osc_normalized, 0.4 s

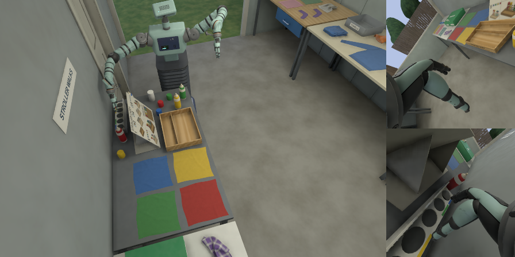R 619 -475 155, 0 -5 -100, 99 14 -1, 81, tips 13 -10 103, 18 89 104, 3 90 105. L 414 378 398, 0 0 -100, -100 0 0, 81, tips 13 10 103, 18 -89 104, 3 -90 105. Base. Camera 1950 91 1356, -64 2 -77, 11 99 -7

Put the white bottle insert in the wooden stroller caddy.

[0.049, -0.011, -0.304, 0.000, 0.000, 0.000, -1.00, 0.000, 0.000, 0.000, 0.000, 0.000, 0.000, 0.000, 0.000, 0.000, 0.000, 0.000, 0.000, 0.000, 0.000, 0.000, -1.00, 0.000, 0.000, 0.000, 0.000, 0.000, 0.000, 0.000, 0.000, 0.000, 0.000, 0.000, 0.000]
